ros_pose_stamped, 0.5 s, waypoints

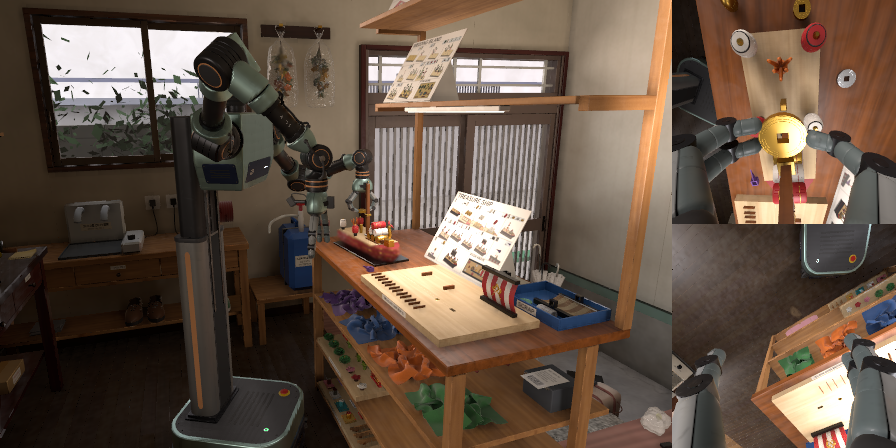R 412 -361 242, 0 0 -100, 0 100 0, 126, tips 0 -75 146, 12 74 147, -12 74 147. L 434 417 166, 0 -1 -100, 87 49 -1, 42, tips 0 30 130, 12 -29 130, -12 -29 130. Base. Camera 680 -1544 593, -18 96 -24, 98 18 -1
right_pose: {position: {x: 0.4117, y: -0.3611, z: 0.2422}, orientation: {x: 0.000, y: -1.000, z: 0.000, w: 0.001}}
right_gripper: {position: 0.1261}
right_thumb: {thumb_x: 0.0000, thumb_y: -0.0749, thumb_z: 0.1456}
right_index: {index_x: 0.0115, index_y: 0.0736, index_z: 0.1467}
right_middle: {middle_x: -0.0115, middle_y: 0.0737, middle_z: 0.1467}
left_pose: {position: {x: 0.4342, y: 0.4169, z: 0.1658}, orientation: {x: 0.507, y: 0.862, z: -0.006, w: 0.002}}
left_gripper: {position: 0.0422}
left_thumb: {thumb_x: 0.0000, thumb_y: 0.0300, thumb_z: 0.1298}
left_index: {index_x: 0.0115, index_y: -0.0291, index_z: 0.1304}
left_middle: {middle_x: -0.0115, middle_y: -0.0295, middle_z: 0.1303}
base: {forward: 0.0000, left: 0.0000, turn_left: 0.000}

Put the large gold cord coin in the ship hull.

right_pose: {position: {x: 0.4107, y: -0.3610, z: 0.2426}, orientation: {x: 0.000, y: -1.000, z: 0.000, w: 0.001}}
left_pose: {position: {x: 0.4293, y: 0.4235, z: 0.1271}, orientation: {x: 0.508, y: 0.862, z: 0.001, w: -0.001}}
left_gripper: {position: 0.0272}
left_thumb: {thumb_x: 0.0000, thumb_y: 0.0280, thumb_z: 0.1289}
left_index: {index_x: 0.0115, index_y: -0.0266, index_z: 0.1297}
left_middle: {middle_x: -0.0115, middle_y: -0.0279, middle_z: 0.1304}
base: {forward: 0.0001, left: -0.0002, turn_left: 0.000}
